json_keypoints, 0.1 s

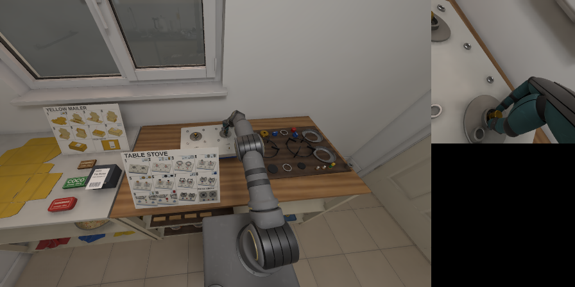R 702 16 89, 0 0 -100, 97 25 0, 6, tips 14 26 105, 13 52 107, 5 37 60. Base. Head -6 49. Camera 18 151 753, 66 -7 -75, -10 -100 0
{"arm": {"points": [701.9, 15.9, 208.7, 689.7, 12.4, 88.7, 714.7, 19.0, 88.7], "thumb": [13.6, 26.0, 105.3], "index": [13.2, 52.4, 106.6], "middle": [5.3, 36.8, 59.7]}, "base": [0.0, 0.0, 0.000], "head": [-0.099, 0.851]}

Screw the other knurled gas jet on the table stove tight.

{"arm": {"points": [701.9, 16.0, 208.7, 687.9, 12.0, 88.7, 716.5, 19.5, 88.8], "thumb": [9.6, 24.1, 104.8], "index": [17.2, 54.3, 106.1], "middle": [5.3, 36.7, 59.3]}, "base": [-0.1, 0.2, 0.000]}
